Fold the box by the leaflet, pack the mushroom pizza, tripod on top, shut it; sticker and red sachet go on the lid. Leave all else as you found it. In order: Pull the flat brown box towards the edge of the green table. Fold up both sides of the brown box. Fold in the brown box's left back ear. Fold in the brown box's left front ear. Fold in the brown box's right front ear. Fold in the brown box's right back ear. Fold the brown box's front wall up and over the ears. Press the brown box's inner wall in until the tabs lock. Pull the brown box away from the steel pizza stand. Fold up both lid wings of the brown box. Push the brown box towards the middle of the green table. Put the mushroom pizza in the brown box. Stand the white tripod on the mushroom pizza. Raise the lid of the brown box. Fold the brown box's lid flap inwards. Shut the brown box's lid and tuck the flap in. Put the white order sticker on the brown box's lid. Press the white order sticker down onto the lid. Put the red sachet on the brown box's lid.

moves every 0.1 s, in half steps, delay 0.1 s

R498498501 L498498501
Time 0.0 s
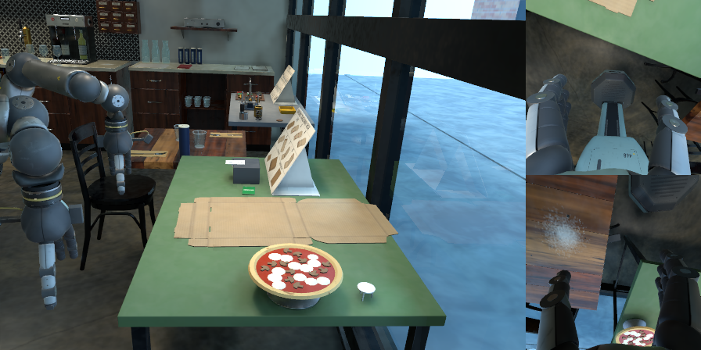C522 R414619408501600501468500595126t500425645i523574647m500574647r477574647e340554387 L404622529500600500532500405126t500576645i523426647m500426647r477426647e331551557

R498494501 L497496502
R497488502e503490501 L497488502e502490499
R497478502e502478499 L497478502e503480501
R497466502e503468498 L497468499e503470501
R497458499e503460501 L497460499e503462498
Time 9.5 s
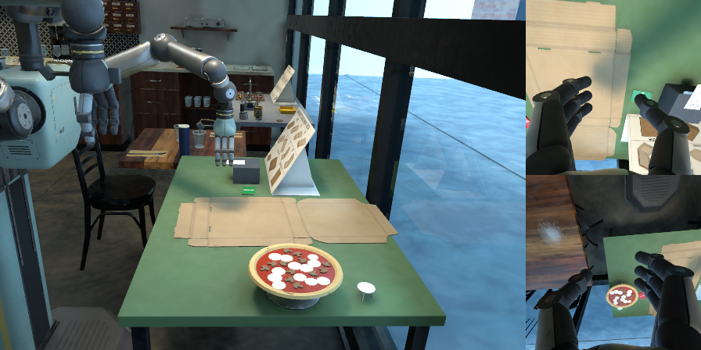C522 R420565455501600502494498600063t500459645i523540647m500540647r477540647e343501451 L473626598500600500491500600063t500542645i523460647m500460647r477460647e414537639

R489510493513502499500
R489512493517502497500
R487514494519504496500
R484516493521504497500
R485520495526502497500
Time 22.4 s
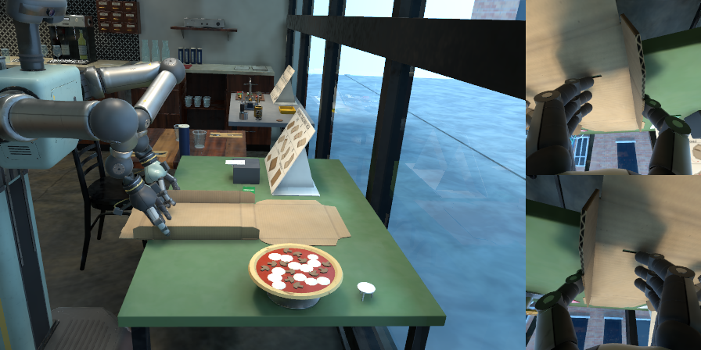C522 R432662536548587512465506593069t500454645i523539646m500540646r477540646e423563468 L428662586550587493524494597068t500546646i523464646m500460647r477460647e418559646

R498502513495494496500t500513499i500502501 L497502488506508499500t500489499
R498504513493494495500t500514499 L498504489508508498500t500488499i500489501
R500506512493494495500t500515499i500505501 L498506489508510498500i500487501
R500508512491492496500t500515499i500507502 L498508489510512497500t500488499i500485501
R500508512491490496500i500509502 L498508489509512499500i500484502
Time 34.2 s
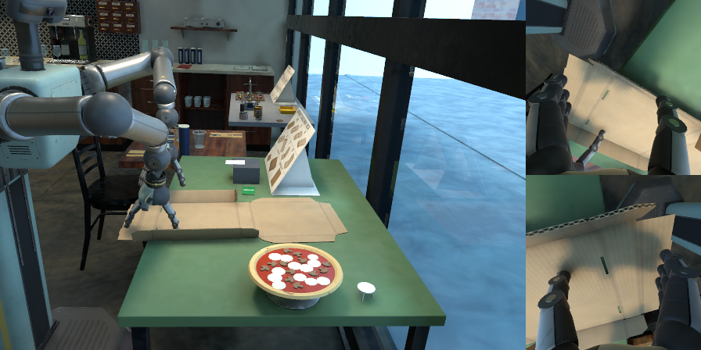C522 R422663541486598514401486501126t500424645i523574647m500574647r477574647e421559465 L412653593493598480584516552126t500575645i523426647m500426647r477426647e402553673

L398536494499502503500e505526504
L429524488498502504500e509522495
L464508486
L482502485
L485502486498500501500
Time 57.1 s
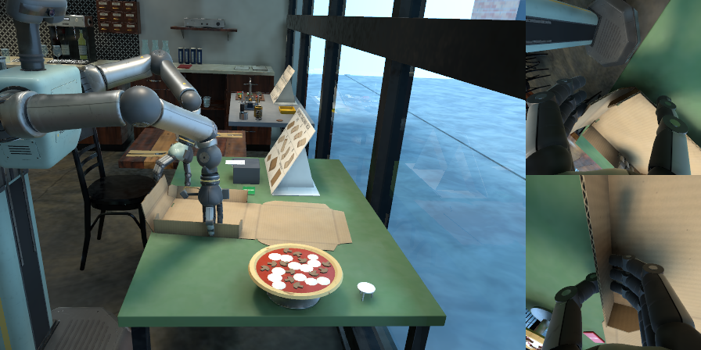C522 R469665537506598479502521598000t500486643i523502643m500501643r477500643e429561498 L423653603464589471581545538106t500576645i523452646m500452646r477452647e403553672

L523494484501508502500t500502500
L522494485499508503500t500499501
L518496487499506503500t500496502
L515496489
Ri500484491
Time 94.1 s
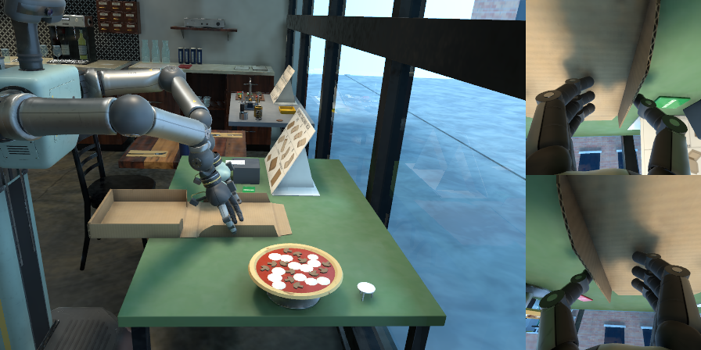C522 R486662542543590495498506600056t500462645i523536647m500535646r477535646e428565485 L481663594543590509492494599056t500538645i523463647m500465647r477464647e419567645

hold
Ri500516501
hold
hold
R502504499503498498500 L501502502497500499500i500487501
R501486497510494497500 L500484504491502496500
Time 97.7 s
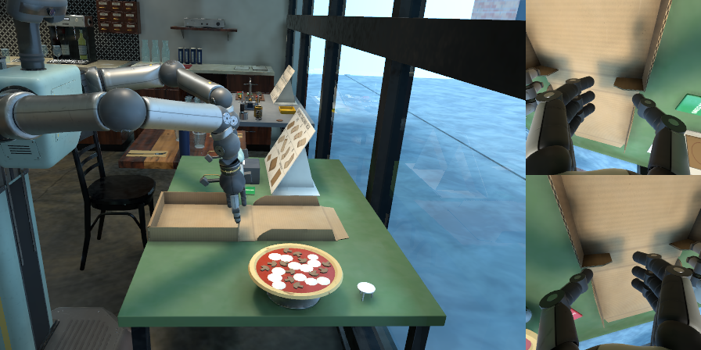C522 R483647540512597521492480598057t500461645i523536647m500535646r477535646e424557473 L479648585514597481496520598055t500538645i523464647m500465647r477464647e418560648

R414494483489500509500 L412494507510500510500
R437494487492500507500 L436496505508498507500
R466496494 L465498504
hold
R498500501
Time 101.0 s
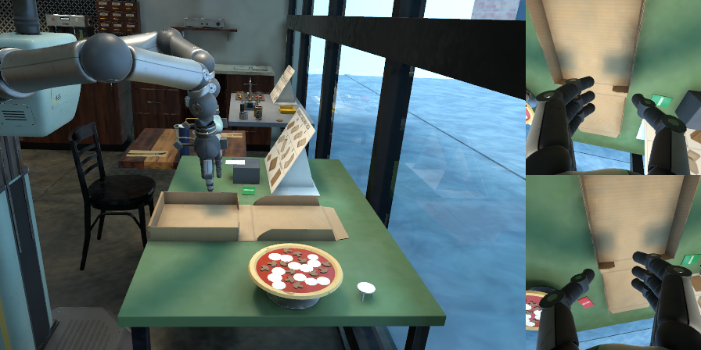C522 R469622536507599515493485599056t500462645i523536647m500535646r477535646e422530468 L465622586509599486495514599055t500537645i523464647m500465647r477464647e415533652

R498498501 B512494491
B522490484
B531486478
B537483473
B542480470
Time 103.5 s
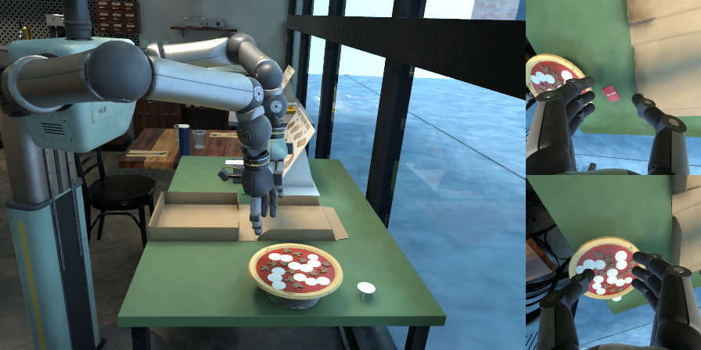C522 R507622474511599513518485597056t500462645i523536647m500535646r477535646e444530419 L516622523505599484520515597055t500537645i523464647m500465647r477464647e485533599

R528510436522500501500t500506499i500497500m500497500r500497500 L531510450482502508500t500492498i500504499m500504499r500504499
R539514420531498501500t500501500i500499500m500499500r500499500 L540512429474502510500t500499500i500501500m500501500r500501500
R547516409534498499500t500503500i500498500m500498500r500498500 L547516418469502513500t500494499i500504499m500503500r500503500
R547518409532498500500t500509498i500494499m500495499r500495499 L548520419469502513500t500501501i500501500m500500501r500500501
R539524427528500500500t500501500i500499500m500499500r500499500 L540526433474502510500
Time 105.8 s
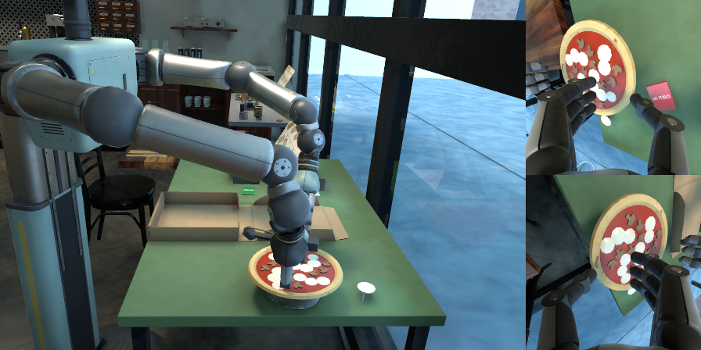C522 R524639442510587549517450585049t500466645i523533646m500532646r477533646e444550416 L534639496490587451517550585050t500534645i523467646m500467647r477467647e487555580

R498552501 L498554501
R497542506 L495540496
R498526517 L493526488
R501508525 L492510482
R501502522 L492502482
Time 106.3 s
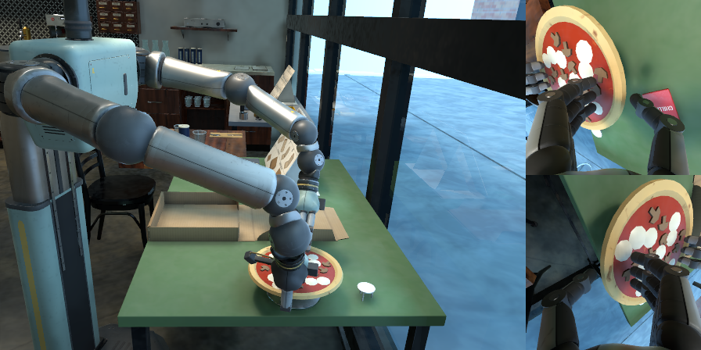C522 R525650444510587549517450585049t500466645i523533646m500532646r477533646e446556419 L534651494490587451517550585050t500534645i523467646m500467647r477467647e485561574

R501500518 L495498487
L497498495
hold
Rt500502500
R496496505 Lt500498499
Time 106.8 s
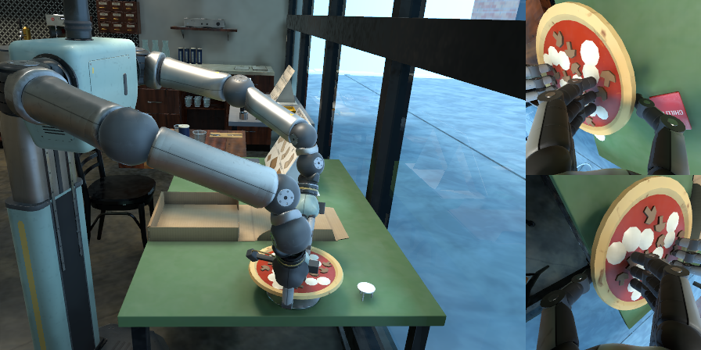C522 R525651446510587549517450585052t500463645i523533646m500532646r477533646e446557420 L534652491490587451517550585052t500536645i523467646m500467647r477467647e485562572

Rt500503500 L496496500
hold
Rt500501500i500498500m500498500r500498500 Lt500499500i500501501m500502500r500502500
Ri500495500m500495500r500495500 Lt500499500i500505500m500506500r500506500
Rt500500499 Lt500499500
Rt500501500i500495500m500495500r500495500 Lt500499500i500506500m500506500r500506500
Rt500501500i500495500m500496500r500496500 Li500501500m500501500r500501500
Rt500504500i500499500m500499500r500499500 Lt500495499i500501499m500501499r500501499
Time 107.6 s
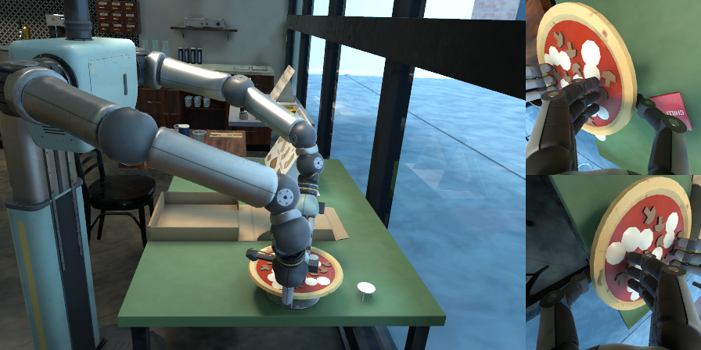C522 R525651447510587549517450585047t500462645i523528646m500527646r477527646e446556420 L534652491490587451517550585047t500537645i523472647m500473647r477473647e485562572

Rt500507499 Lt500493499m500502499r500501499
Lt500493499i500502500r500502499
Rt500507499i500499499m500498499r500498499
Lm500502500
Ri500499500
Rr500499500
Rm500499500
hold
R498492504 L496492500
R499486505 L494486501
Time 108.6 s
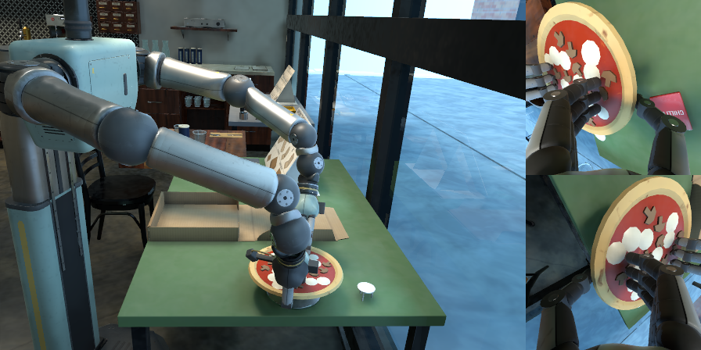C522 R525651446510587549517450585044t500464645i523526646m500526646r477526646e446556420 L534651491490587451517550585044t500536645i523474646m500474646r477474646e485562572

R497482506 L494480501
R497478506e505484504 L496476500
R497474506 L495472499
R497468506 L495468499e501476497
R498462508 L496462500e500474500
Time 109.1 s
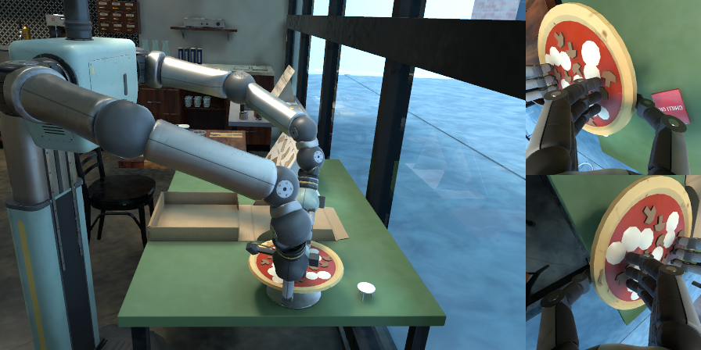C522 R525645446510586549517450585044t500464645i523526646m500525646r477526646e445552418 L533646491490587451517550585043t500536645i523474646m500475646r477474646e486558575

R500454507 L496454500
R497454506 L495452499
R499460505 L495460499
R497474506 L495472499
R499486505 L497484499
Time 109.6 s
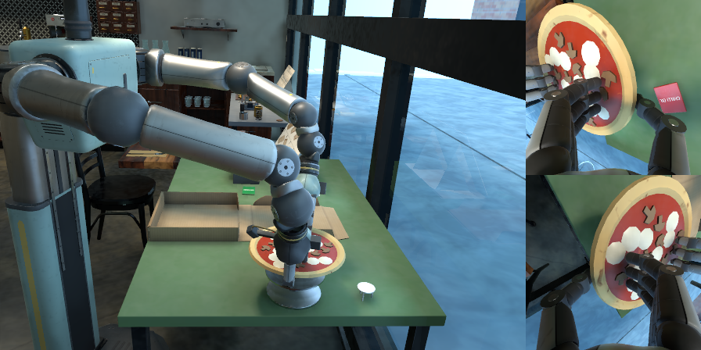C522 R525635446510586549517450585044t500464645i523526646m500525646r477526646e444547416 L533636491490587451517550585043t500536645i523474646m500475646r477474646e487552577

R500494507
hold
hold
R492496514 L490496506
R482496522500502500500 L485496513500502500500
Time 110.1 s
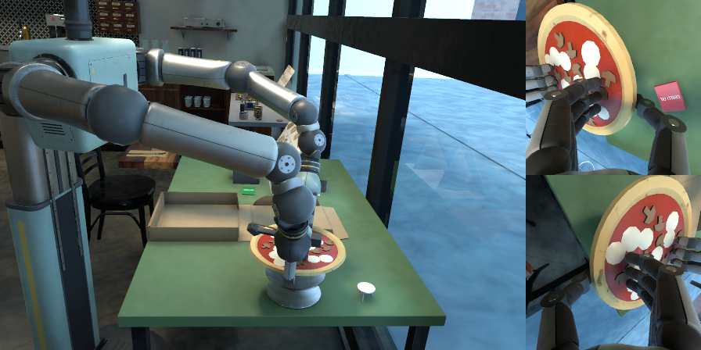C522 R525635447510586549517450585044t500464645i523526646m500525646r477526646e443546416 L533636492490587451517550585043t500536645i523474646m500475646r477474646e487552578

R475498533500504500500 L478496522500504500500
R468498541499504498500 L474496531499506498500
R459498553499506498500 L466496541499508498500
R450496566498508501500 L460496551500508500500
R442496572500508500500 L454496556500510500500
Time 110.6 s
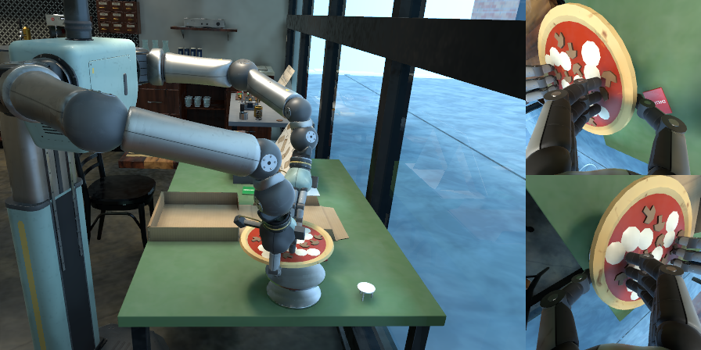C522 R516635457513587548522450584044t500463645i523526646m500525646r477526646e435548407 L526636501488587452522550584044t500537645i523474646m500475646r477474646e487551591

R437498580500510500500t500507499 L451498563498512501500
R435498584500510500500e479510484 L449498564498512501500
R435498584500510500500e487506489 L447498565500510500500e488492564
R435498584500510500500e495508496 L447496565500512500500
R435496584500510500500 L449496564498512501500
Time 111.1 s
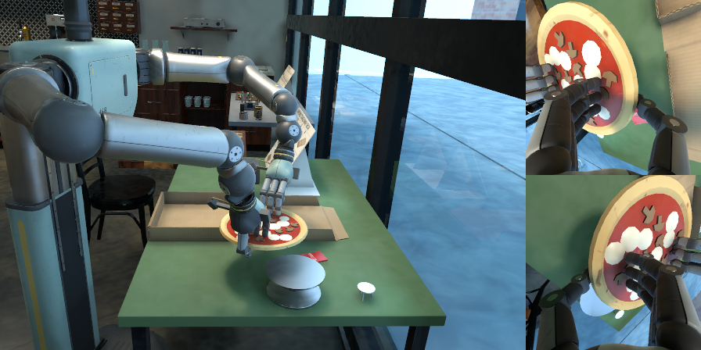C522 R499635478517587547530450581045t500463645i523526646m500525646r477526646e428550401 L513636519483587453530549582045t500537645i523474646m500475646r477474646e483550612

R436498581500510500500 L448498562498512501500
R436498581502510499500 L446498563500512500500
R437496583502510499500 L446498563500512500500
R435498584500510500500e529508523 L445500564500512500500
R435498584499510498500e538504529 L445500564501512502500
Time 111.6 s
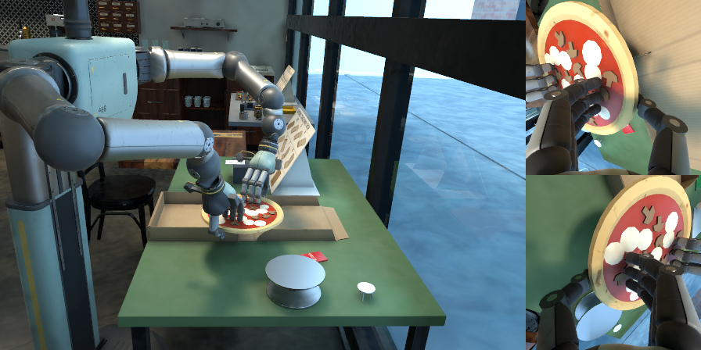C522 R482636498522587545539450578045t500462645i523526646m500525646r477526646e431554403 L499636538479587455538549578045t500538645i523474646m500475646r477474646e476549630

R437496580499510498500 L448498562499512503500
R437496580502510499500 L448496562498512501500
R436498581502510499500 L446498563500512500500e466490549
R436496581500512500500 L445500564500512500500
R439496579500512500500 L446500563500512500500
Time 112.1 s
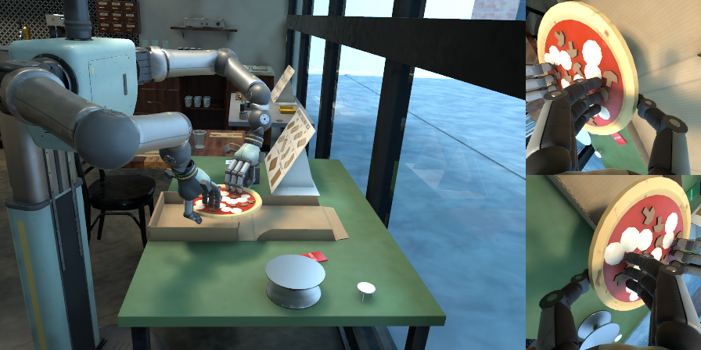C522 R464636518527587542546450574045t500462645i523526646m500525646r477526646e443557416 L486636555475587457546550574045t500538645i523474646m500475646r477474646e465548644

R439498579502510499500 L445500564501512502500
R438498577502510499500e563502609 L445500564501512502500
R442502572502510499500e556500618 L451504558501512502500
R449508564502510499500 L454510552501510502500
R458512552500508500500 L461516541500508500500
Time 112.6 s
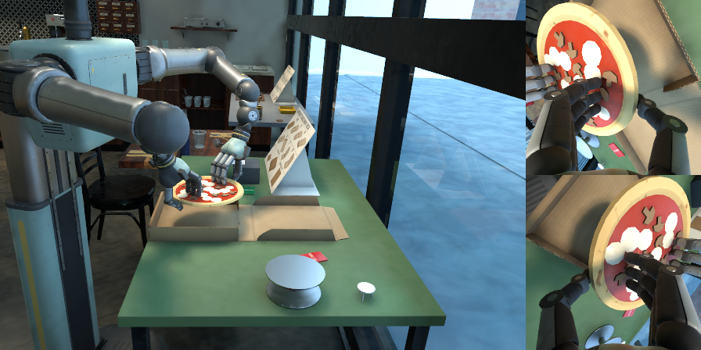C522 R449637538530587540553450569045t500463645i523526646m500525646r477526646e458559444 L473638572470587460553550569045t500538645i523474646m500475646r477474646e453548656

R467514540499506498500 L468518532500506500500
R477516529 L475516521501504502500
R484516521502502499500 L482516513
R492514509 L489516504502502499500
R499510503500502500500 L493514500
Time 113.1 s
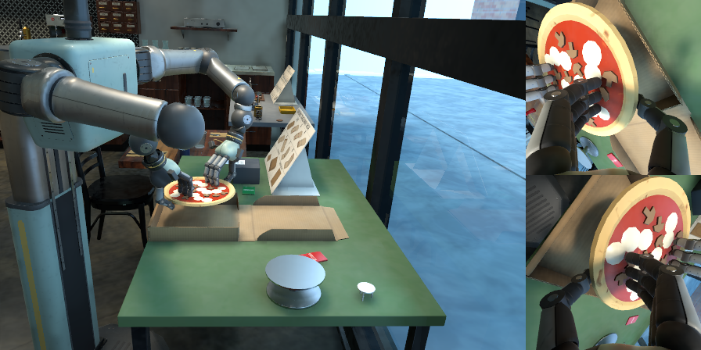C522 R443642545532587539555450567044t500463645i523526646m500525646r477526646e461563458 L468642578468587461555550567045t500537645i523474646m500475646r477474646e448550659

R501504502
hold
hold
hold
R499502498 L493504495500502500500
R498508497 L493512492
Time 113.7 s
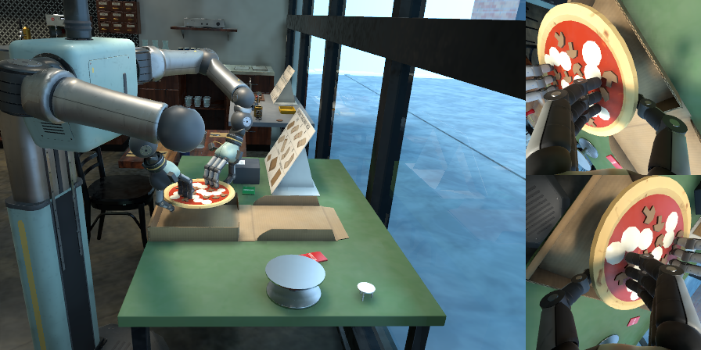C522 R443643545532587538555451567044t500463645i523526646m500525646r477526646e461564458 L468644578468586461555550567044t500537645i523474646m500475646r477474646e449550659

R498520492502502499500 L492524491
R498532492 L491532489502502499500
R497540495e489530481 L491542492e519508485
R499542498 L493546495
R500540500 L494544497
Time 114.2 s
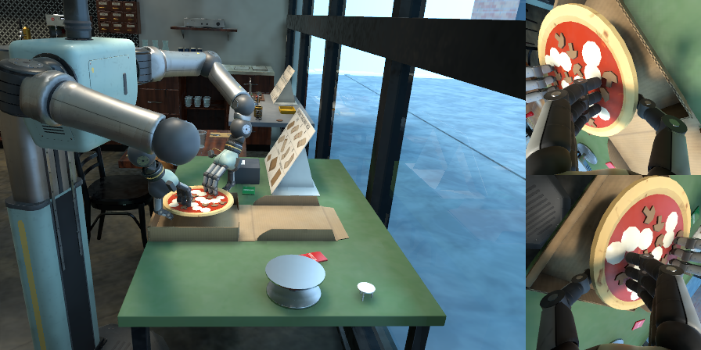C522 R442652543532587538555450567044t500464645i523526646m500525646r477526646e458572454 L468652577468586461556550566045t500537645i523474646m500475646r477474646e453553656

R500536500 L495540499
R500528500 L495530499
R502522499 L495524499
R503514501 L494516497
R501506502 L494510497
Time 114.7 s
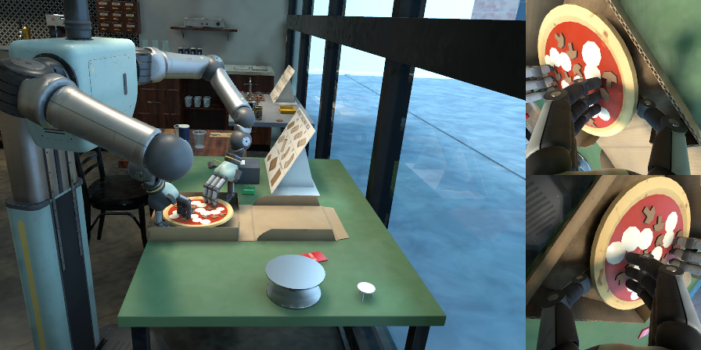C522 R442661543532587538555450567043t500464645i523526646m500525646r477526646e455578450 L468661577468586461556550566044t500537645i523474646m500475646r477474646e455556654

R501502502
hold
R501500502500502500500
hold
hold
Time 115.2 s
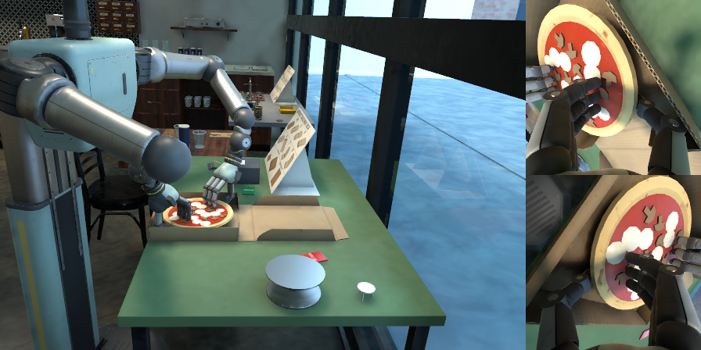C522 R442661543532587538556450567043t500465644i523526646m500525646r477526646e455578450 L468661577468587461556550566044t500536644i523474647m500474646r477474646e455556654

R503498505498500501500t500505500 L493502495503500498500t500496500
R504496507498500504500t500501500i500504500m500504500r500504500 L489502493505500497500t500499500m500501500
R504496507494500506500t500495501i500512501m500512501r500512501 L489502493508502493500t500500499i500499500m500499500r500499500
R506498506491502508500t500492500i500517500m500517501r500517501 L490502494510502490500t500500499
R507498505491502508500t500492500i500514500m500515500r500514500 L492502493513500490500i500498500m500498500r500498500
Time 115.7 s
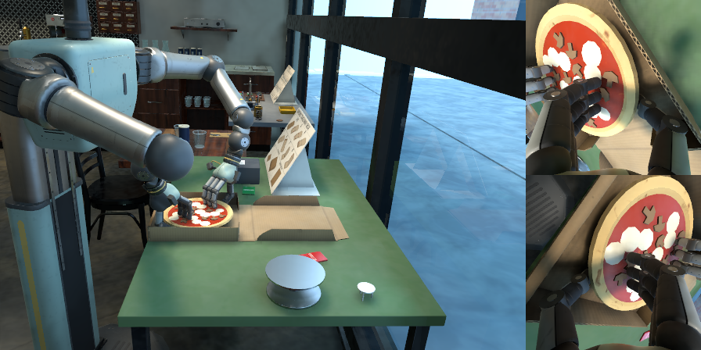C522 R442661543529589535557455569054t500461645i523533647m500532646r477533647e457577455 L467661576471589465558546568047t500539645i523474646m500474646r477474646e455556654

R505500504491500508500t500493500m500509500 L492502493513500490500t500498500i500498501m500498501
R504500502490500506500t500495500 L492504493513500490500t500499500i500496501m500495501r500496501
R503502501488500507500 L491504496512500489500t500501500i500489501m500489501r500489501
R503502501491500508500r500501500 L494504497512500489500t500505500i500482500m500481501r500482501
R502502499491502508500t500500501 L495504499513500490500t500507500i500480499m500480500r500479500
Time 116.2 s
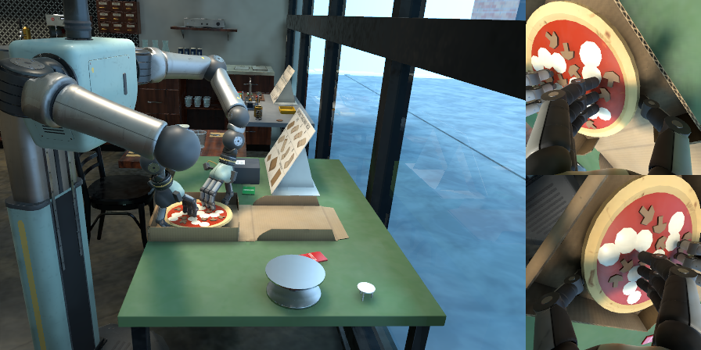C522 R443661544521594526560467572075t500451644i523544647m500544647r477543646e459574462 L466662575478594472560535571060t500544645i523467647m500467646r477467646e457556652

R499502498492502507500t500501501 L497504499511500491500t500508500i500483498m500483499r500483499
R496500498491500505500t500502501 L498504501509500492500t500507500i500495500m500495500r500496500
R496500498493500504500t500503500 L499502503508500493500t500507500i500503500m500503500r500503500
R497500499494500506500 L499502503507500496500i500506501m500506500r500506501
R498502497494500506500t500503500 L499502503507500496500m500505500
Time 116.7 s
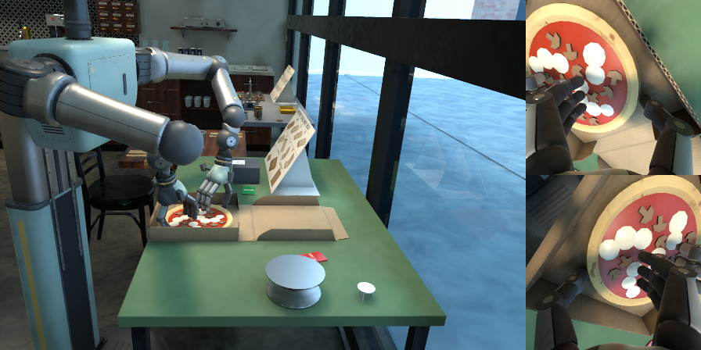C522 R443662544516597519563475574074t500452645i523544647m500544647r477544646e459573466 L467663576484597481563525574080t500550645i523452646m500452646r477453646e459556650

R498500497495500503500t500503500e504488511 L501500502506500494500
R496490498495500503500e508476514 L498492501504500495500
R496476498495500503500t500501500e511464515 L498478501504500495500t500498500i500501500
R495456496e515436514 L498456501t500496500
R494436494e517408513 L501432502t500494500
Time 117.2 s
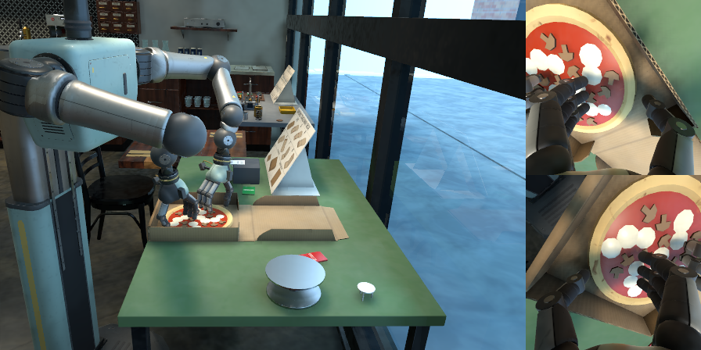C522 R442659544512598514563481575072t500455645i523544647m500544647r477544646e462564471 L467660577489598486564518575079t500552645i523456647m500456646r477456647e460553650

R490412487e512396505 L507408508499500503500t500495500
R485398481502500499500e505390493 L513396515t500496500e474452522
R484412479503500498500e498412485 L513412518499500503500t500497500
R485436481e495430487 L511434515
R491468489e495462496 L504468507499500503500
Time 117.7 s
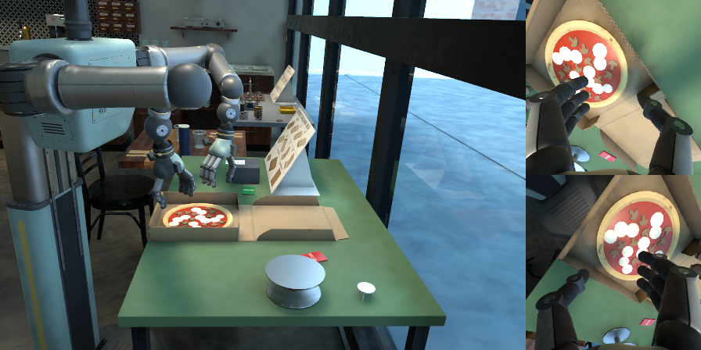C522 R439636540514598516563479575072t500455645i523544647m500544647r477544646e463539469 L470637580487598484563520575073t500547645i523456647m500456646r477456647e453543655

Re497484499 L503488501
hold
R497500499
L496498498
hold
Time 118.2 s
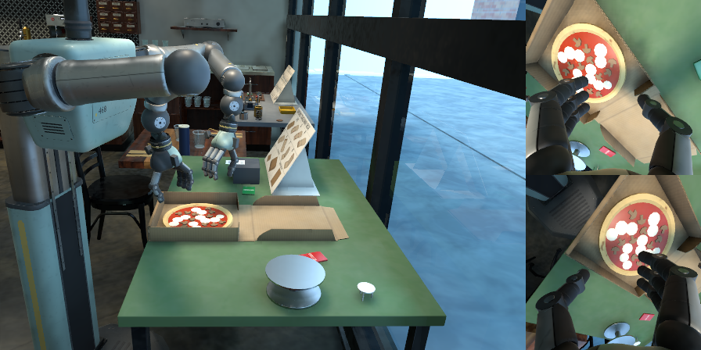C522 R439633539513598516563480575072t500455645i523544647m500544647r477544646e462536469 L471634581486598484563521575072t500546645i523456647m500456646r477456647e453543656

R496500498 L495498496
R497500495 L497498495
L497498495
hold
hold
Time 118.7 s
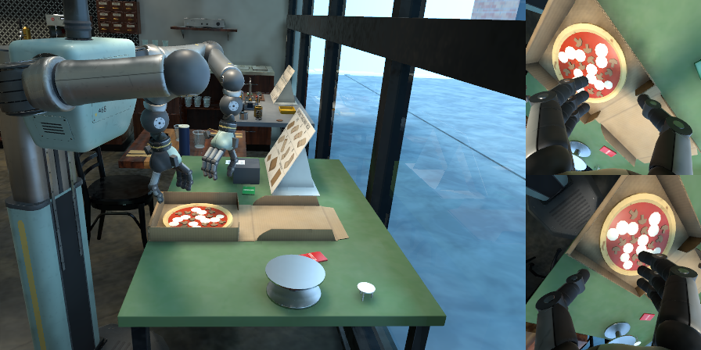C522 R439634539513598516563479575072t500455645i523544647m500544647r477544646e462536469 L470634580486598484563521575072t500546645i523456647m500456646r477456647e453543655

hold
R507500484t500502500i500498500m500498500r500497500
R521502467497496499500t500504500i500495500m500495500r500495500
R537506444497494499500t500501500i500499500m500499500r500499500
R552506426497492499500t500504500i500498500m500498500r500498500
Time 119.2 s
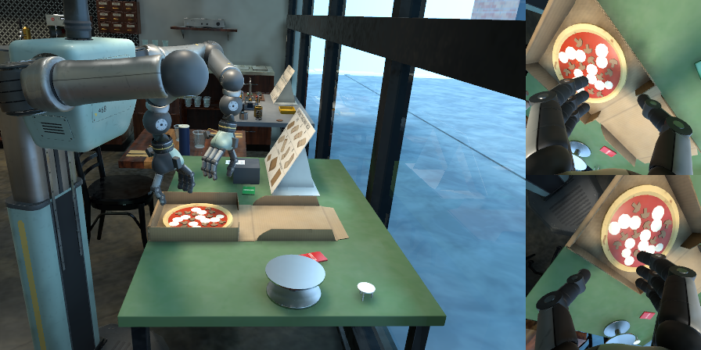C522 R444634532513598515561480577067t500457645i523541647m500541647r477541646e462537460 L470634580486598484563521575072t500546645i523456647m500456646r477456647e453543655

R561508414496490500500t500501500
R564508410494490501500r500499500
R564508410494490501500t500504500i500497500m500497500r500497500e466496404
R565508412496490500500t500501500i500499500m500499500r500499500e462494414
R566508409496490500500t500504500i500498500m500498500r500498500e461496423
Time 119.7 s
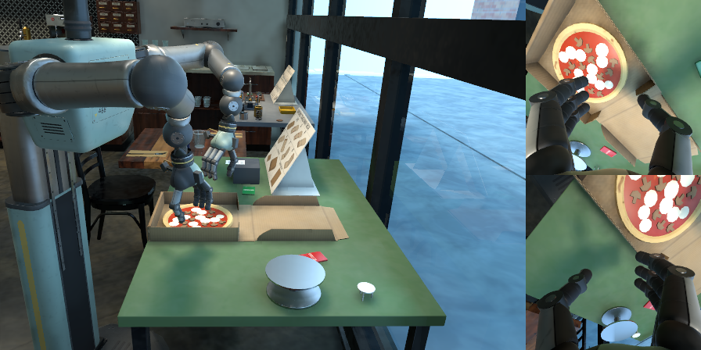C522 R462637508511599512554484583063t500459645i523539647m500539647r477539646e454536433 L470634580486598484563521575072t500546645i523456647m500456646r477456647e453543655

R566506409496490500500t500500499i500499500m500499500r500500501
R566508409496490500500r500500501
R566508409495490499500t500499500r500501500
R565508412495490499500r500500499
R565508412496490500500e480494477
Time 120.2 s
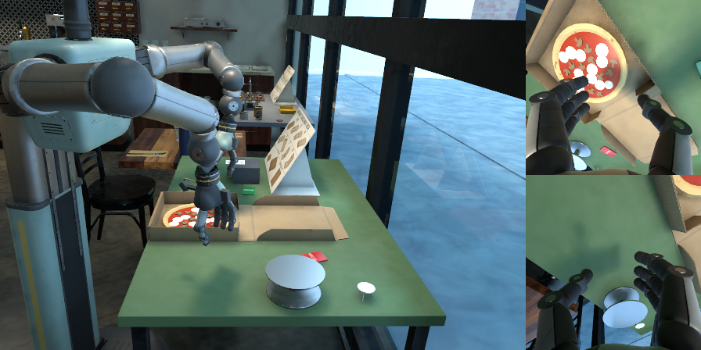C522 R481639483510599509545488588062t500459645i523539647m500539647r477539647e444537417 L470634580486598484563521575072t500546645i523456647m500456646r477456647e453543655

R566508409494490501500
R567506411495490499500
R565508412495490499500
R564508410494490501500
R565508412496490500500
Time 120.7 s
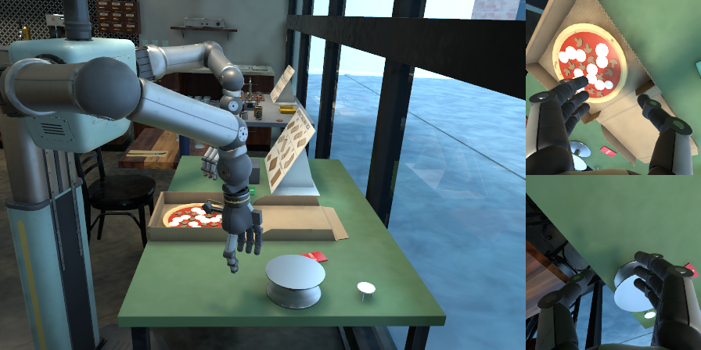C522 R500642458509600505537492593062t500459645i523539647m500539647r477539646e441537414 L470634580486598484563521575072t500546645i523456647m500456646r477456647e453543655

R566506414495490499500e512502514
R566508409495490499500e520502523
R567506411495490499500e525518527
R565506412493490500500e526532529
R565506412495490499500e533538541
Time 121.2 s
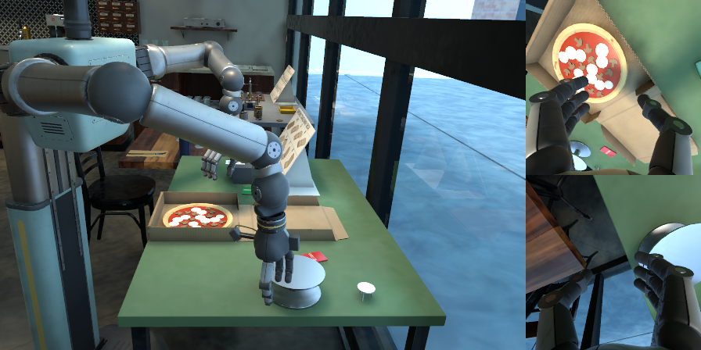C522 R519645433508600501527496596062t500459645i523539647m500539647r477539646e446540420 L470634580486598484563521575072t500546645i523456647m500456646r477456647e453543655

R562506418495492499500e537544553
R555506427495492499500
R541506442496494500500
R532500459497496499500
R516496479
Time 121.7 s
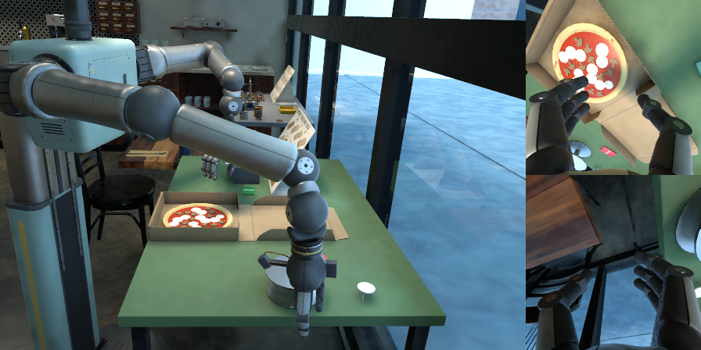C522 R532647415508600499521499598062t500459645i523539647m500539647r477539646e456552435 L470634580486598484563521575072t500546645i523456647m500456646r477456647e453543655

hold
hold
R495500499499500498500
hold
hold
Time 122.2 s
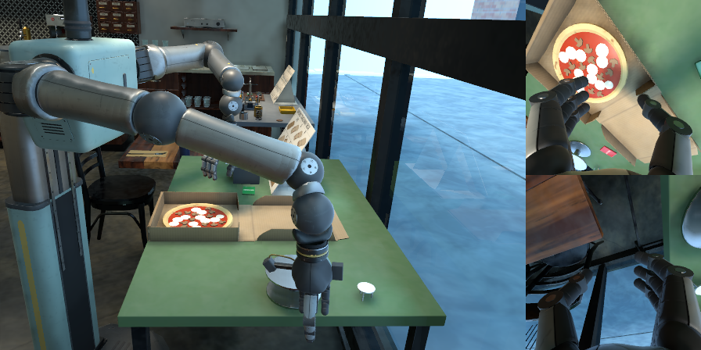C522 R533647415509600498520500598062t500459645i523539647m500539647r477539646e456553437 L470634580486598484563521575072t500546645i523456647m500456646r477456647e453543655

hold
B505502508
B513505523
B523509541
B530512554
B534514560
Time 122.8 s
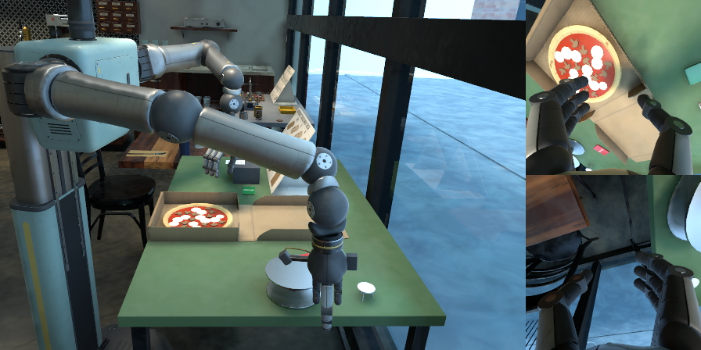C522 R550646430509600500512499599062t500459645i523539647m500539647r477539646e476553449 L472634589488598483556520580072t500546645i523456647m500456646r477456647e448543665

B533513557
B528511549
B519508536
B508504517
hold
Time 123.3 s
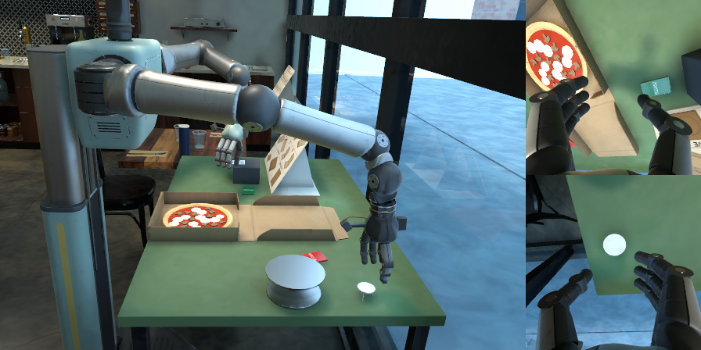C522 R582647469508600500494500600062t500459645i523539647m500539647r477539646e501552469 L477634612491598481541521589072t500546645i523456647m500456646r477456647e439543679

hold
hold
hold
hold
hold
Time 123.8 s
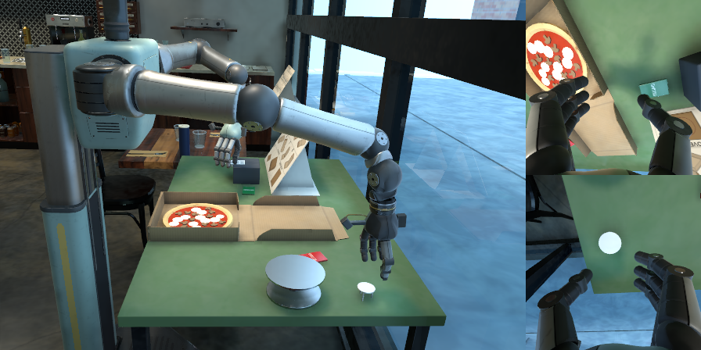C522 R581647468509600501494500600062t500459645i523539647m500539647r477539646e501553469 L476634611491598481541521589072t500546645i523456647m500456646r477456647e439543679

hold
hold
hold
R483514494t500501500i500499500m500499500r500499500
R469532490t500505500i500495500m500495500r500496500
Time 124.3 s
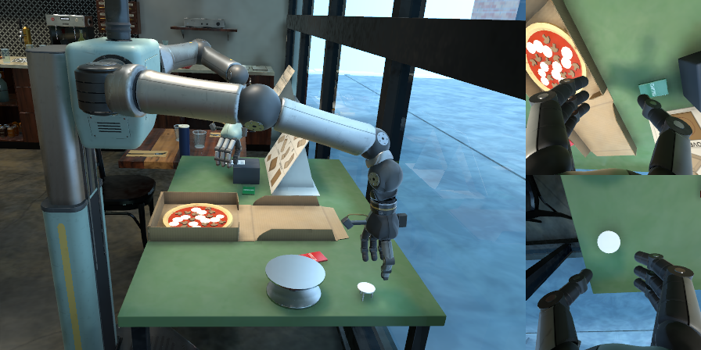C522 R581647468509600501494500600062t500459645i523539647m500539647r477539646e500552467 L476634611491598481541521589072t500546645i523456647m500456646r477456647e439543679

R463546487t500502500i500499500m500499500r500499500e491520457
R465552488t500506499i500497499m500497499r500497500e491532468
R475552493500498500500t500502500i500498500m500498500
R489544497t500502500r500499500
R497532502t500506499i500497500m500496500r500497500
